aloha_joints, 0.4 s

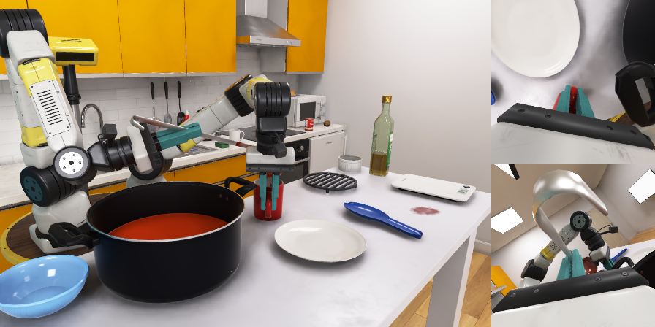R joints -18 7 -22 141 112 86 -124, 495 38 1266, 42 88 24, 84 -28 -46, 2. L joints 39 49 78 86 -56 97 -7, 601 175 1080, -9 10 -99, -74 -68 0, 14. Camera 1145 -449 1408, -68 68 -26, 70 71 1
[0.672, 0.847, 1.358, 1.498, -0.969, 1.702, -0.122, 0.13, -0.307, 0.121, -0.386, 2.458, 1.948, 1.504, -2.171, 0.02]

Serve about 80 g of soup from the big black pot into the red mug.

[0.672, 0.848, 1.358, 1.496, -0.968, 1.703, -0.124, 0.00, -0.301, 0.136, -0.386, 2.474, 1.964, 1.536, -2.180, 0.00]
